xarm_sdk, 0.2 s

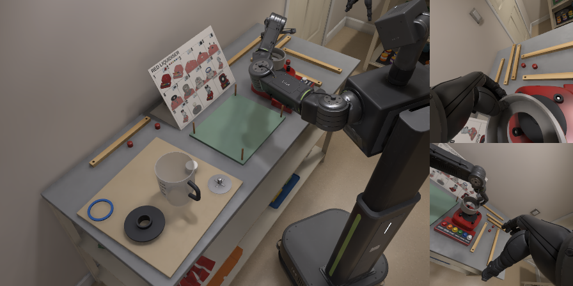R 449 -155 1285, 0 0 -100, 94 35 0, 81, tips 13 -10 103, 18 89 104, 3 90 105, -11 90 102, -24 88 86. L 679 80 1050, -5 2 -100, -96 29 5, 0, tips 13 -33 104, 19 -45 105, 5 -45 105, -9 -36 47, -18 -35 43. Base. Camera -595 872 2051, 62 -25 -74, -39 -92 -1
right.set_servo_cartesian([449.4, -155.1, 1285.5, -180.0, 0.0, 110.3])
right.set_gripper_position(850)
right.move_thumb(12.5, -10.4, 103.3)
right.move_index(17.7, 89.1, 104.2)
right.move_middle(3.3, 89.7, 105.3)
right.move_ring(-10.6, 90.0, 102.2)
right.move_little(-23.7, 87.9, 85.7)
left.set_servo_cartesian([679.1, 79.6, 1050.3, 177.0, 0.2, -106.9])
left.set_gripper_position(0)
left.move_thumb(12.6, -33.0, 103.7)
left.move_index(18.9, -44.9, 105.4)
left.move_middle(5.3, -44.7, 104.8)
left.move_ring(-8.6, -36.2, 47.0)
left.move_little(-18.3, -34.8, 42.7)
base.move(0.0, 0.0, 0.0)

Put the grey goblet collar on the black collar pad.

right.set_servo_cartesian([449.1, -155.4, 1285.5, -179.9, 0.0, 110.4])
right.move_thumb(12.5, -10.3, 103.3)
right.move_index(17.8, 89.0, 104.3)
right.move_ring(-10.6, 89.9, 102.2)
left.set_servo_cartesian([691.7, 52.0, 1033.0, 177.4, 0.1, -106.9])
left.set_gripper_position(6)
left.move_thumb(17.6, -65.1, 84.6)
left.move_index(15.7, -27.8, 97.2)
left.move_middle(3.9, -29.9, 96.2)
left.move_ring(-8.7, -36.4, 47.0)
left.move_little(-18.0, -34.8, 42.6)
